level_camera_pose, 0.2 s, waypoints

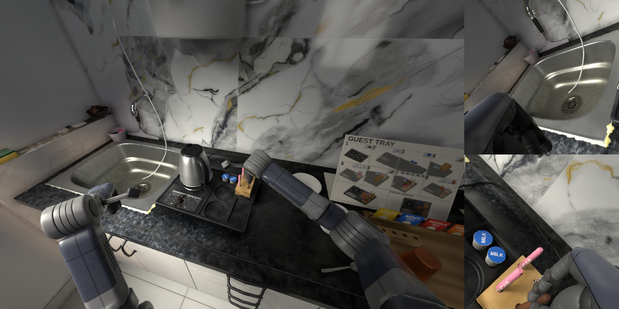R 76 517 498, 2 100 6, 9 -6 99, 0, tips 15 39 123, 23 49 125, 6 56 125, -10 43 56, -22 42 51. L -382 467 333, -12 97 22, 48 25 -84, 0, tips 21 -44 80, 17 -48 125, 6 -44 74, -10 -40 66, -22 -39 60. Base. Camera 1473, 0 61 80, 100 0 0
R519629374502600506509494599000t500500500i500500500m500500500r500500500l500500500 L404617333488597522548525416000t500500500i500500500m500500500r500500500l500500500 B500500500

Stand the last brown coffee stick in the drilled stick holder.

R519630374501600506509494599000t500509497i499498499m500494497r500499500l501500501 L405617333488597522548525416000t501500500
